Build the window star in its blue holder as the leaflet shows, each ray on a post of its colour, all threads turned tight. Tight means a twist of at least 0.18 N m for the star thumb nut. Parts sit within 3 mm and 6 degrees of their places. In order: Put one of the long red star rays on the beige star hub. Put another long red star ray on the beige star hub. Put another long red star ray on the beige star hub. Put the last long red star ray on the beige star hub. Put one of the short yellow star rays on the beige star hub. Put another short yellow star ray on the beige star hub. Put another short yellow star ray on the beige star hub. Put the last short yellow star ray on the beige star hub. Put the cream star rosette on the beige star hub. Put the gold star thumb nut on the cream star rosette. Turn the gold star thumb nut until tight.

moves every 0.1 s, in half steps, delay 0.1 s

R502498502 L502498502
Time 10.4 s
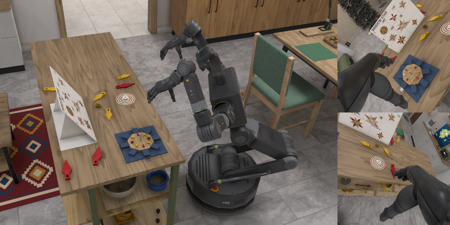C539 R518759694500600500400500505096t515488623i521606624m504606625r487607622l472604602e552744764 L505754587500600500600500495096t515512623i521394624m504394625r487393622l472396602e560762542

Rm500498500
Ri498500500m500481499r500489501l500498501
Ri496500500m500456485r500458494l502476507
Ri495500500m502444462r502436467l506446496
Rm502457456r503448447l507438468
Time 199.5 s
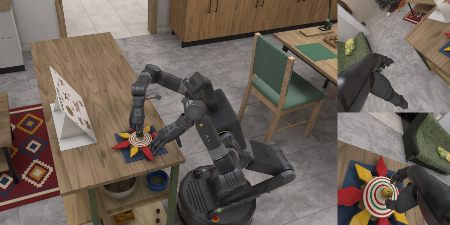C539 R478805585501600500497500400040t515519624i524574625m506575625r490540566l478539559e489779683 L510753505500600500598500521096t515512623i521394624m504394625r487393622l472396602e576761476

R500450502
R502472502
hold
hold
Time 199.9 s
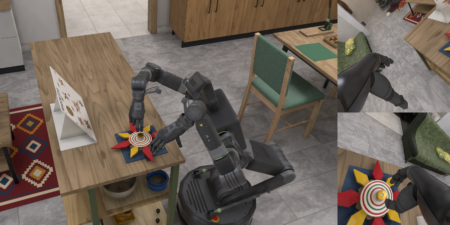C539 R478797585501600500497500400040t515519624i524574625m506575625r490540566l478539559e489775681 L510753505500600500598500521096t515512623i521394624m504394625r487393622l472396602e576761476

hold
Ri500502501m500499500
Rt500493501i498509502m500491496
Rt500482502i496519502m499476480
Rt500475500i493526499m500470459
Rt500476498i494521497m501479459
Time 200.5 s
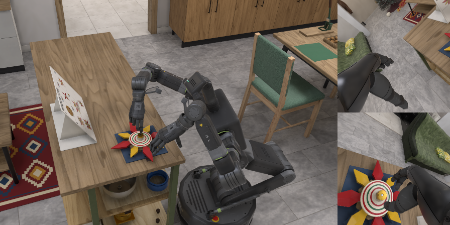C539 R478797585501600500497500400050t515508626i521588628m505557613r490540566l478539559e489775681 L510753505500600500598500521096t515512623i521394624m504394625r487393622l472396602e576761476

Rt500485497i495513497m501492474
Rm501500488
Rm500500495
Rm500500496
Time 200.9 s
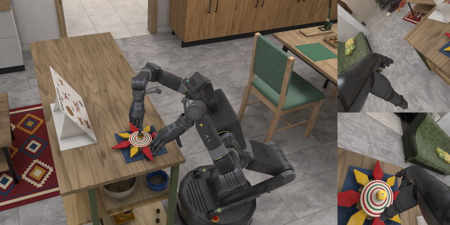C539 R478797585501600500497500400070t515489623i515605624m506544577r490540566l478539559e489775681 L510753505500600500598500521096t515512623i521394624m504394625r487393622l472396602e576761476

R509500507500496502500t500506501i499495501m500500498
R522506513500490502500t500511501i500489501e502504510
R540514522500482500500t500512501i500488501e503510520
R558522531500474500500t500512500i500492499e505518528
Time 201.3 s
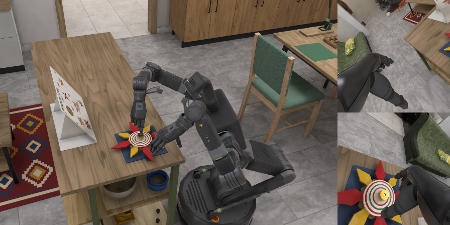C539 R481799586500600500501500400058t515496624i515595626m506544574r490540566l478539559e489776682 L510754505500600500598500521096t515512623i521394624m504394625r487393622l472396602e576761476

R576528540500466500500t500512500i500491499e506526534
R589536546500458500500t500512500i500489500e506534536
R591538546500458498500t500513500i500487500e505534532
R582536543500460498500t500501500i500496500
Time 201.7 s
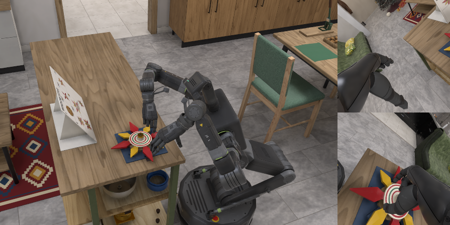C539 R496805593499600500525500403038t515510624i515583625m506544574r490540566l478539559e491780689 L510753505500600500598500521096t515512623i521394624m504394625r487393622l472396602e576761476

R566534534500470498500t500504500i500495500m500500499r500500499
R542530523500480500500t500499500i500498500m499500500r500499500
R522524513502490500500t500503500i500495500m500500501r500499500
R509512505t500504500m500500501r500500501
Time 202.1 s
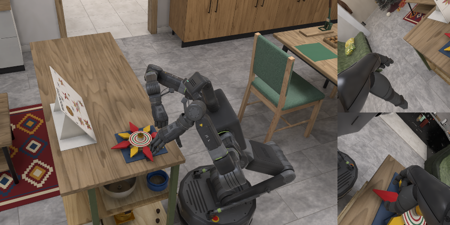C539 R507812599499600500543500410031t515514625i515577625m506544574r490540566l478539559e492786693 L510753505500600500598500521096t515512623i521394624m504394625r487393622l472396602e576761476

Rt500505500
R502498502i500496500m500500499r500501500
Rt501508499i501490499m500500497r500500498l501500498
R502500502t500501500i500501500m500500499r500500499l501500500
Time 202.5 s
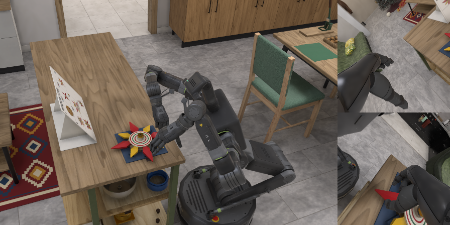C539 R508813599500600501544501410025t515519625i515573625m506543574r490540566l478539559e492786693 L510753505500600500598500521096t515512623i521394624m504394625r487393622l472396602e576761476

R502512502i500503500m500500501
R502526502r500500501l500500501
R500534502498500500500
R500534502
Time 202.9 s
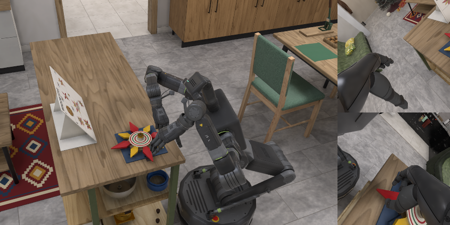C539 R508816599500600501544501410024t515520625i515574625m506543574r490540566l479539559e492788694 L510753505500600500598500521096t515512623i521394624m504394625r487393622l472396602e576761476

R500526502
R502516502
R502508502500500500500
hold
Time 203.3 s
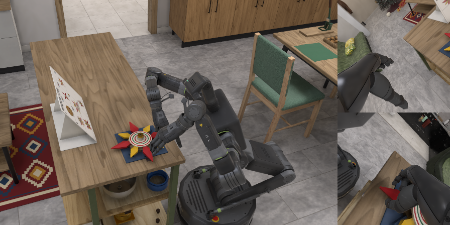C539 R508821599500600500544500410024t515520625i515574625m506543574r490540566l479539559e492791695 L510753505500600500598500521096t515512623i521394624m504394625r487393622l472396602e576761476

hold
Rt500504500i500498500
Rt500506500i500492500
Rt500506500i500489500
Rt500505500i500495500
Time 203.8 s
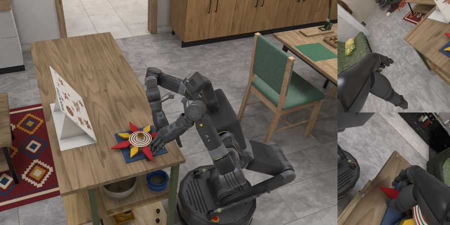C539 R508822599500600500544500410018t515524625i515570625m506543574r490540566l479539559e492791695 L510753505500600500598500521096t515512623i521394624m504394625r487393622l472396602e576761476

Rt500505500i500495500
Rt500505500
Rt500504499i500495499
Rt501512496i502487496m500500497r500500497l500501498
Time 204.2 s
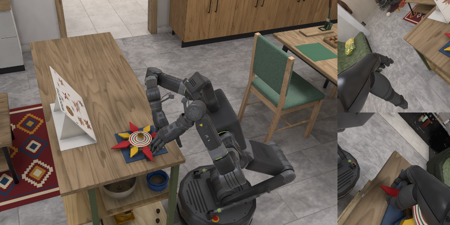C539 R508822599500600500544500410010t515529625i515564625m506543574r490540566l479539559e492791695 L510753505500600500598500521096t515512623i521394624m504394625r487393622l472396602e576761476

Rt500509497i501490497m500500498r500500498l500500498
Rt500502500i500498500m500500499r500500499l500500499
Rt500498501i500502501m500500502r500500502l500500501
Rt500498501i500503501
Rt500497500i500503500l500500501
R500498502t500497500i500504500
Rt500494500i500506500e502494502
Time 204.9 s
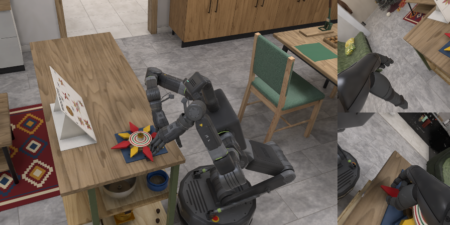C539 R508821599500600500544500410013t515526625i516566626m506544574r490540566l478539559e492791695 L510753505500600500598500521096t515512623i521394624m504394625r487393622l472396602e576761476

Rt500495500i500506500
hold
Rl501500501
Ri499501500
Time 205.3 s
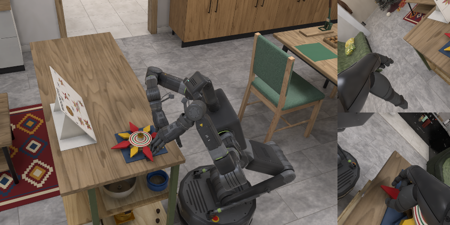C539 R508821599500600500544500410021t515521625i516572626m506544574r490540566l478539559e492791695 L510753505500600500598500521096t515512623i521394624m504394625r487393622l472396602e576761476

hold
hold
hold
R502478502
R502456502
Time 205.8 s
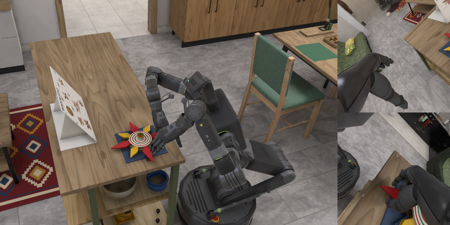C539 R508821599500600500544500410022t515521625i515573626m506544574r490540566l479539560e492791695 L510753505500600500598500521096t515512623i521394624m504394625r487393622l472396602e576761476

R502430502
R502420502
R502424502e500462486
R502440502e500468490
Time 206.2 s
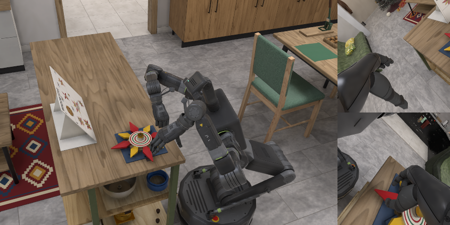C539 R508808599500600500544500410022t515521625i515573626m506544574r490540566l479539560e492786693 L510753505500600500598500521096t515512623i521394624m504394625r487393622l472396602e576761476

R500466502
R500486502
hold
hold
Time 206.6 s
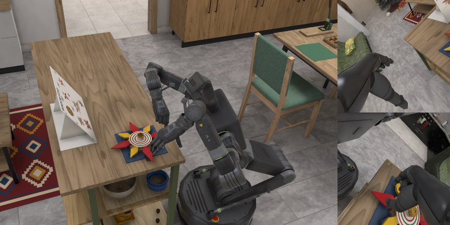C539 R508802599500600500544500410022t515521625i515573626m506544574r490540566l479539560e492781692 L510753505500600500598500521096t515512623i521394624m504394625r487393622l472396602e576761476

hold
Rt500497500i501505500m500500504
Rt500487501i501513501m499505522
Rt500475500i503525500m497528543
Rt500474499i507527498m499552545
Rt500478497m500555528
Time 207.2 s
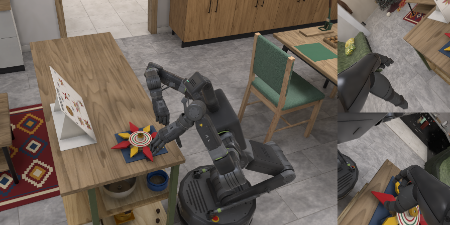C539 R508802599500600500544500410043t515509626i516586627m505548597r490540566l479539560e492781692 L510753505500600500598500521096t515512623i521394624m504394625r487393622l472396602e576761476

Ri506510498m503537509
Rm502518500
Ri501501500
hold
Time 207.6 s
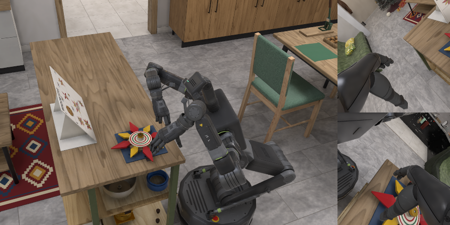C539 R508802599500600500544500410096t515488623i524606624m506603626r490540566l479539560e492781692 L510753505500600500598500521096t515512623i521394624m504394625r487393622l472396602e576761476

R500498500500502500500t500507502i500498501m500498500
R485500492500514500500t500513502i500492501m500491500
R465502484500530500500t500516501i500488501m500488500
R436504470500552500500t500512500i500488500m500488500
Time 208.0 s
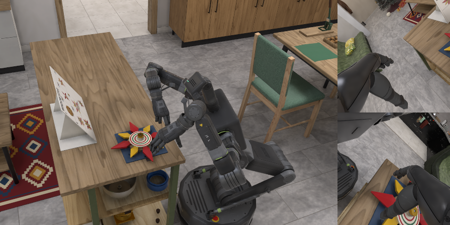C539 R507802599500600500541500409095t515493624i524603625m506603625r490540566l479539560e492781692 L510753505500600500598500521096t515512623i521394624m504394625r487393622l472396602e576761476

R414506459500568500500t500509500i500489500m500488500e503474493
R403506453500580502500t500511500i500488500m500488500e501466484
R403506451498580502500t500507500i500488500m500488500e497468472
R418504459498568502500t500505500i500490500m500490500e494474466
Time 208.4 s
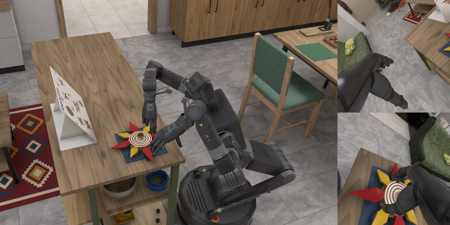C539 R491804591501600501499501400064t515508625i524587626m506587625r490540566l479539560e492777690 L510753505500600500598500521096t515512623i521394624m504394625r487393622l472396602e576761476

R438504470498552502500t500503500i500495500m500495500e495480472
R465500485498530502500t500503500i500497500m500497500
R487498496t500503500i500499500
Ri500498500m500498500
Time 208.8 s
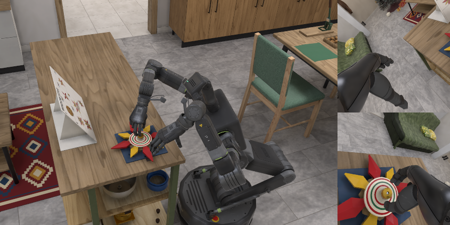C539 R478805585500600500464500407049t515514625i524578625m506578625r490540566l479539560e491772685 L510754505500600500598500521096t515512623i521394624m504394625r487393622l472396602e576761476

Rt500508499i500495499m500495499r500500498l500500498
Rt500501500i500501500m501500500r499500500l499500500
R502504502i501500500m501500500l499500500
R502514502t500499500i500500501m500500501r500500501l500500501
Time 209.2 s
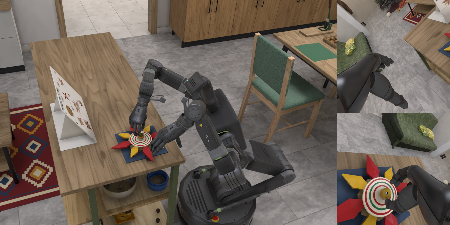C539 R478805585500600500463500407040t515519624i524574625m506575625r490540565l479539559e491772685 L510753505500600500598500521096t515512623i521394624m504394625r487393622l472396602e576761476

R502524502t500501500
R502528502
R502526502
R500520502500502500500
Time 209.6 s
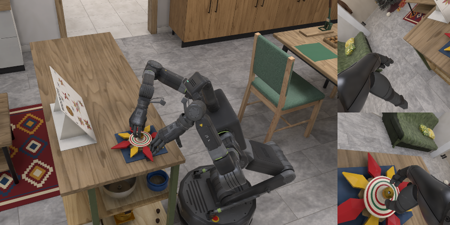C539 R478809585500600500463500407041t515518624i524575626m506575626r490540566l479539560e491774685 L510753505500600500598500521096t515512623i521394624m504394625r487393622l472396602e576761476

R501512504
hold
R502500502
hold
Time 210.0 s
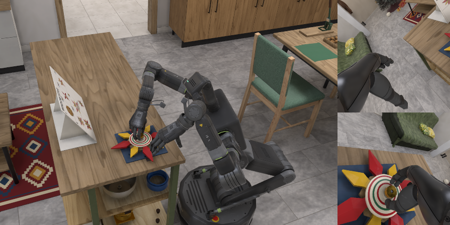C539 R478813585500600500462500407041t515519624i524574626m506575626r490540566l479539560e490776685 L510753505500600500598500521096t515512623i521394624m504394625r487393622l472396602e576761476

hold
Rt500502500i500496499m500497499
Rt500505500i500493499m500494499
Rm500494500
Rt500505500i500496500m500495500
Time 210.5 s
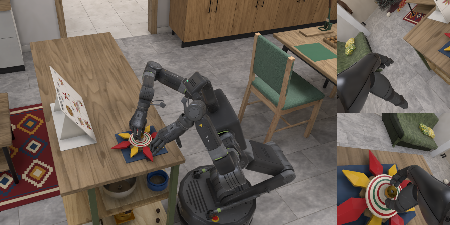C539 R478813585500600500462500407036t515520624i524571625m506572625r490540566l479539560e490776685 L510753505500600500598500521096t515512623i521394624m504394625r487393622l472396602e576761476

Rt500504500i500496500m500495500
Rt500504500i500496500m500495500
Rt500499500i500496500m500495500
Rt500506499i500499500m500498499
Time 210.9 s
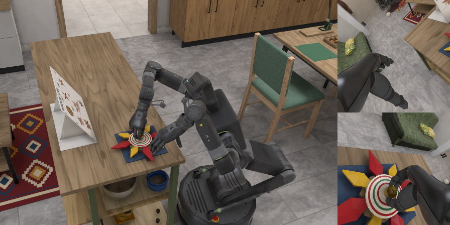C539 R478813585500600500462500407027t515524625i524566625m506566626r490540566l479539560e490776685 L510753505500600500598500521096t515512623i521394624m504394625r487393622l472396602e576761476

Rt501520495i499493498m500493497r500501498l500500498
Rt503532489i498487496m499487494r500500497l501500497
R501498504500502500500t504536486i498484494m499485493
R500498502500522500500t503535486i497483494m499483493r500500497l501501497
R500498500500548500500i497482494r500500497e506468487
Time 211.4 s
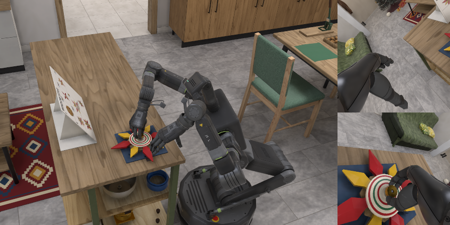C539 R478813585500600500461500408023t516527624i524565625m506565625r490540563l479539557e490776685 L510753505500600500598500521096t515512623i521394624m504394625r487393622l472396602e576761476

R500498500500578500500l500500498
R500498502500596500500t504535486r500500497l500500498
R500498502500594500500e506444440
R500498502500578502500r500501497l500501498
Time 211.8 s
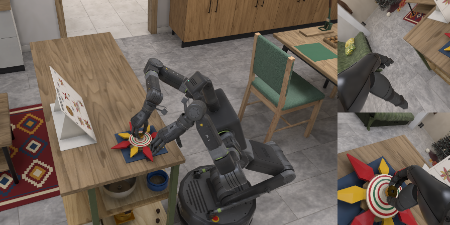C539 R478813585500600500420500440022t513527624i524564625m506564625r490540560l479540554e491768681 L511753505500600500598500521096t515512623i521394624m504394625r487393622l472396602e577761476

R500496502500550502500
Rt508535485i497484494r500501498l500501498
hold
hold
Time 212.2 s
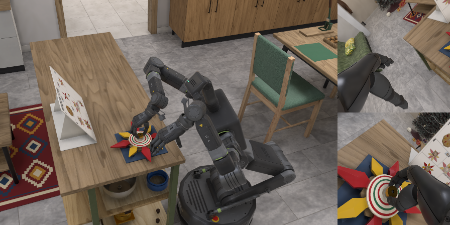C539 R478813585500600500406500466022t512527624i524563625m506564625r491541558l479541552e492762673 L510754505500600500598500521096t515512623i521394624m504394625r487393622l472396602e576761476

Rt509535486m500483492r499501499l500501499
R500498502500512500500
R500498502500540500500
R502498502500566500500
R502498502500576500500e508472428
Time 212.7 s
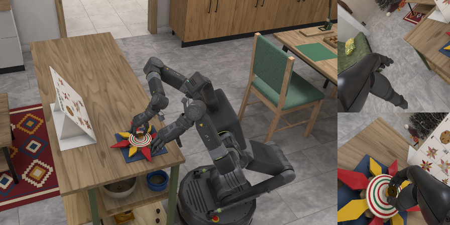C539 R478813585500600500403500476022t513527624i524564625m507565625r490542556l478542551e492760670 L510753505500600500598500521096t515512623i521394624m504394625r487393622l472396602e576761476

R502498502500564500500
R500498502500536500500t511535485r500501499
hold
Rt514535486
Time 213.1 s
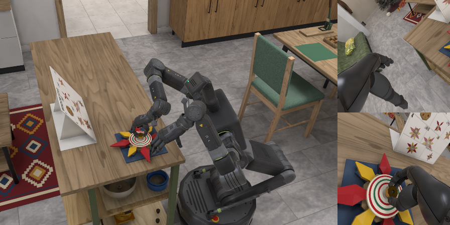C539 R478813584500600500401500516022t510527624i525563625m507565625r490542556l478542551e493756659 L510754504500600500598500521096t515512623i521394624m504394625r487393622l472396602e576761476

hold
R501498504500502500500t515535485i496484494
R501498504500510500500
R500498502500518500500
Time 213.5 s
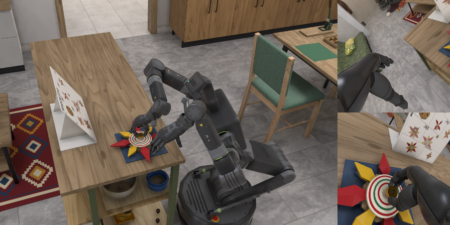C539 R478813585500600500401500517022t511527624i525563625m507565625r490543556l478542551e493756659 L510753505500600500598500521096t515512623i521394624m504394625r487393622l472396602e576761476

R500498502500518500500
Rt515536485
hold
hold
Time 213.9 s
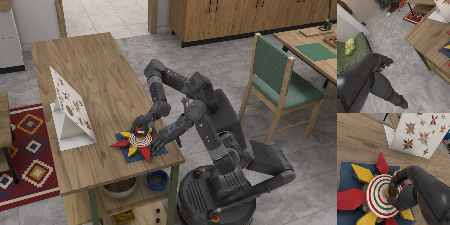C539 R478813585500600500403500525022t512527624i524563625m507565625r490543556l478542551e494756657 L510753505500600500598500521096t515512623i521394624m504394625r487393622l472396602e576761476

R500498502500508500500
R500498502500512500500t511527490i497487495m499486494
R500498502500510500500t504510498i499496499m499495498
R501498504500506500500t500499500i500501500m500501500
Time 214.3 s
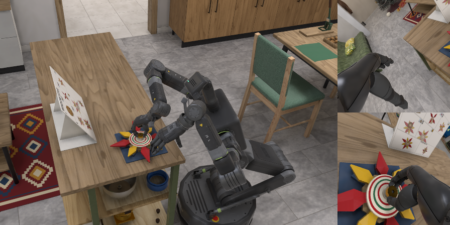C539 R478813585500600500404500528023t513527624i524563625m507565625r490543556l478542551e494756656 L510753505500600500598500521096t515512623i521394624m504394625r487393622l472396602e576761476

Ri500502500
R503498504t501499500i500503500m500502500
Rt501499500i500502500m500502500
Rt501495500i500505500m500505500r500499501l500499501
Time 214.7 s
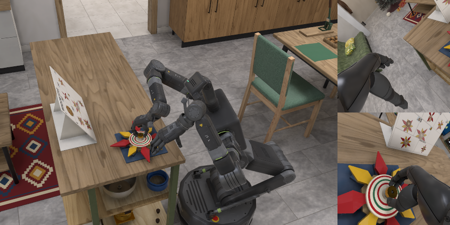C539 R478813585500600500405500531028t512524624i524566625m507567625r490543556l478542551e494756655 L510753505500600500598500521096t515512623i521394624m504394625r487393622l472396602e576761476

Rt503490499i500510500m500510500r500497503
Rt502493500m500508500r500498506l501498505
Rt502497500l501499503
Rr500500503l501498506
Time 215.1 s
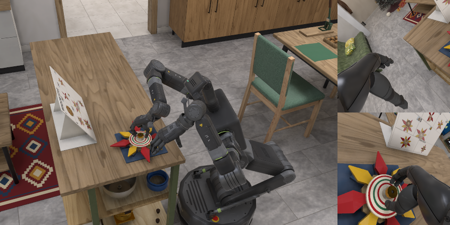C539 R478813585500600501405500531045t514516624i524576625m507576625r490540560l478540554e494756655 L510753505500600500598500521096t515512623i521394624m504394625r487393622l472396602e576761476

Rr500500502
R502494502t500499500i499502500m499502500r500500502l500499504
R502480502t500493500i499508500m499508500r500500502
R500460502t500487500i500513500m500513500r500500502
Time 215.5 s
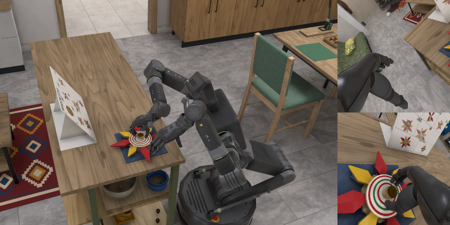C539 R478812585500600501405500531046t515516624i524577625m506577625r490540563l478539559e494756655 L510753505500600500598500521096t515512623i521394624m504394625r487393622l472396602e576761476

R501432504t500483500i500517500m500517500r500500502
R500412510500496500500t500482500i500515500m500518500r500500502e523464516
R496396527500486500500t500483499i500516499m500517500e525462540
R492394548500476500500e523472565
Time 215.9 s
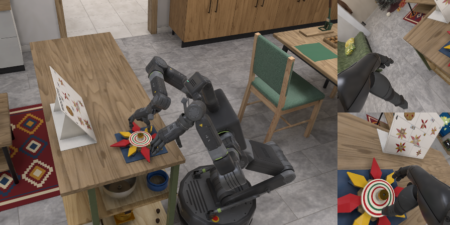C539 R478799586500600500404500529086t515496625i524597625m506598626r490540565l478539559e497751657 L510753505500600500598500521096t515512623i521394624m504394625r487393622l472396602e576761476

R486404575498464500500i500506499e516490599
R481424594500454500500e514510619
R480440601500450500500t500499500
R483456592500454500500
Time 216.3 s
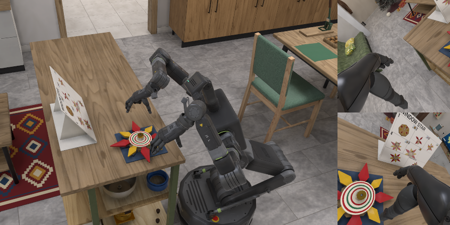C539 R475781600500600500400500504096t515489623i524605624m506606626r490540566l478539559e501748675 L510753505500600500598500521096t515512623i521394624m504394625r487393622l472396602e576761476

R486466573500462500500
R490476552500474500500
R495486529500486500500
hold
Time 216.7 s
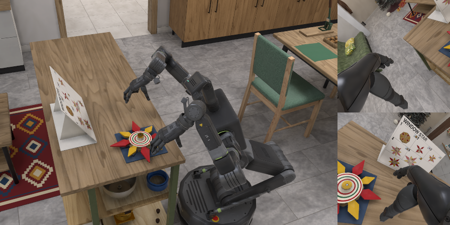C539 R472775614500600500402500480096t515488623i524605624m506606626r490540566l478539559e504754692 L510753505500600500598500521096t515512623i521394624m504394625r487393622l472396602e576761476

hold
hold
hold
hold
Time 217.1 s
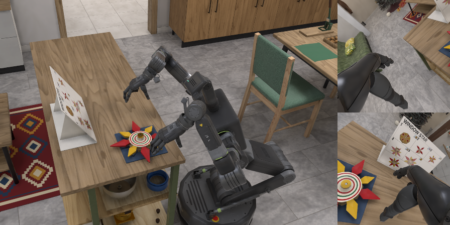C539 R472775614500600500402500479096t515488623i524605624m506606626r490540566l478539559e504755693 L510753505500600500598500521096t515512623i521394624m504394625r487393622l472396602e576761476

hold
hold
hold
hold
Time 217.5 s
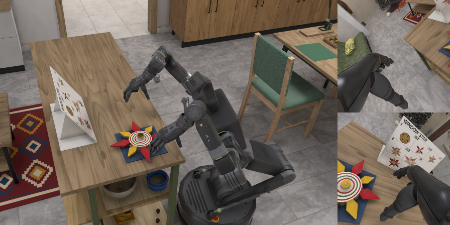C539 R472775614500600500402500480096t515488623i524605624m506606626r490540566l478539559e504755693 L510753505500600500598500521096t515512623i521394624m504394625r487393622l472396602e576761476

hold
hold
hold
hold
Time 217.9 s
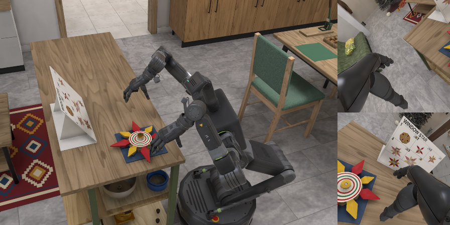C539 R472775614500600500402500480096t515488623i524605624m506606626r490540566l478539559e504755693 L510753505500600500598500521096t515512623i521394624m504394625r487393622l472396602e576761476

done
